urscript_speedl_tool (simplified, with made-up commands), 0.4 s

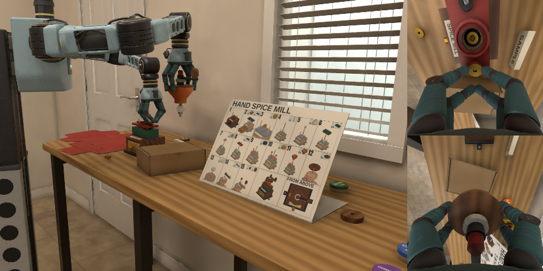R -82 104 1289, 0 100 0, 74 0 67, 76, tips 19 -45 131, 19 47 131, -19 47 131, -19 -45 131. L -206 254 1454, 5 100 -7, 83 0 56, 19, tips 19 18 130, 19 -18 131, -19 -6 127, -19 7 127. Base. Camera 406, 0 21 98, 100 -1 0

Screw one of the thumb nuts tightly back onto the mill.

right: speedl(in_tool([0.000, 0.000, 0.000, 0.00, 0.00, 0.00]), a=5)
right: rq_move(115)
right: set_thumb([0.000, 0.000, 0.000])
right: set_index([0.000, 0.000, 0.000])
right: set_middle([0.000, 0.000, 0.000])
right: set_ring([0.000, 0.000, 0.000])
left: speedl(in_tool([0.018, -0.035, 0.000, 0.19, 0.00, 2.18]), a=5)
left: rq_move(246)
left: set_thumb([0.000, -0.005, 0.000])
left: set_index([0.000, 0.005, -0.001])
left: set_middle([0.000, 0.003, 0.001])
left: set_ring([0.000, -0.003, -0.002])
set_base([0.000, 0.000, 0.000])
